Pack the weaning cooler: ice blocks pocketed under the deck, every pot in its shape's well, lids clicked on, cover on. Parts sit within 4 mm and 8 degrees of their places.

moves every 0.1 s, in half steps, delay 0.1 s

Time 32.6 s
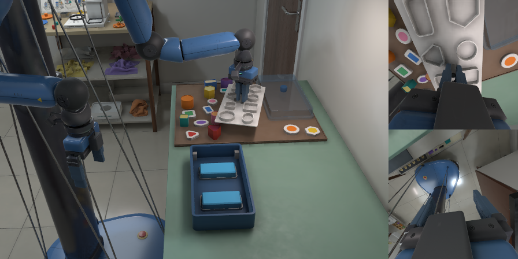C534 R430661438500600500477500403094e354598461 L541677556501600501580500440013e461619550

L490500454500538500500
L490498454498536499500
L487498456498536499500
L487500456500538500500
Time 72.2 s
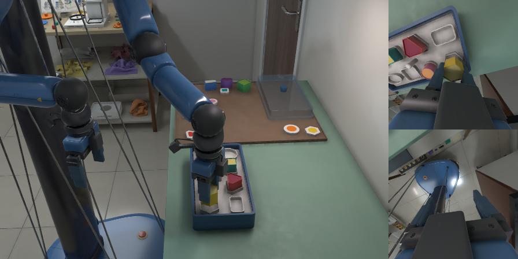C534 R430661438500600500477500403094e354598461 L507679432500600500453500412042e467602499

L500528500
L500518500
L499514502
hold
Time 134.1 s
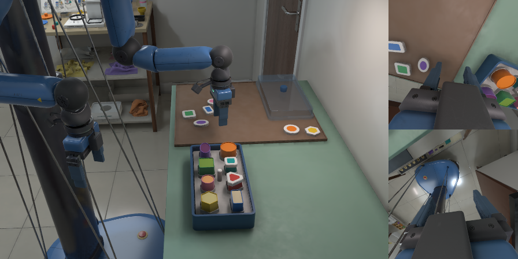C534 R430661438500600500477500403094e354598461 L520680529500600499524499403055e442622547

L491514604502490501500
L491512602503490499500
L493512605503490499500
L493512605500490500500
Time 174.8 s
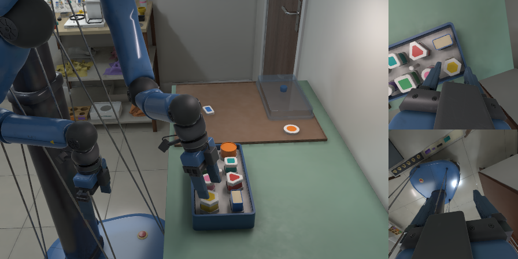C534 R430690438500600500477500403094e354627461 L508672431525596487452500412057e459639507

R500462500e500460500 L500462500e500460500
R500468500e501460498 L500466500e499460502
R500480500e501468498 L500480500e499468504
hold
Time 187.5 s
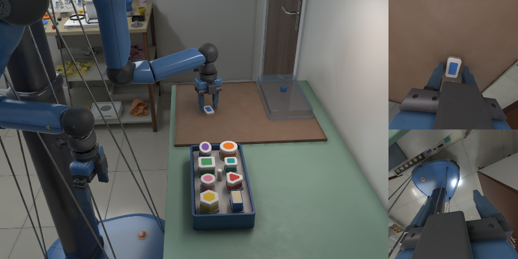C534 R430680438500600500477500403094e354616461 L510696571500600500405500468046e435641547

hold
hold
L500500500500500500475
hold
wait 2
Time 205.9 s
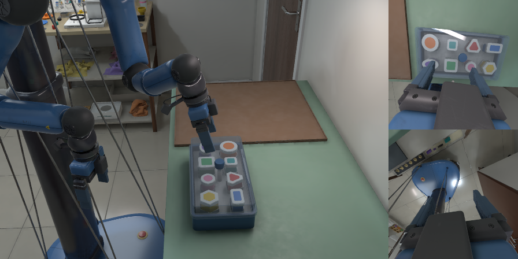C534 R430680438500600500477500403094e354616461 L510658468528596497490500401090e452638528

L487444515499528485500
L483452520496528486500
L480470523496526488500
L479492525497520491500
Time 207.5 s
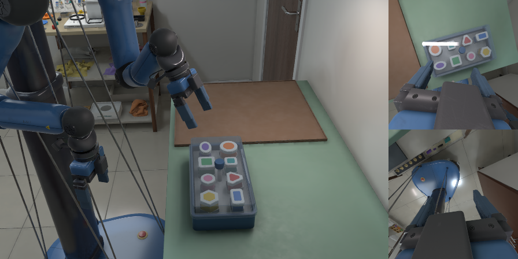C534 R430680438500600500477500403094e354616461 L503645475540590482458500409094e444640539

hold
hold
hold
hold
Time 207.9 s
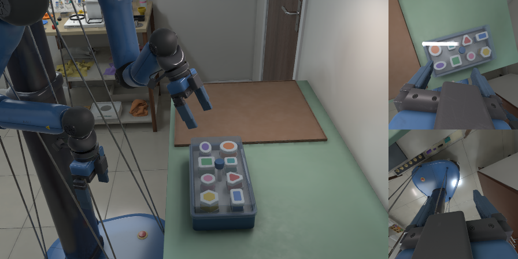C534 R430680438500600500477500403094e354616461 L503645475540590482458500409094e444640539

done
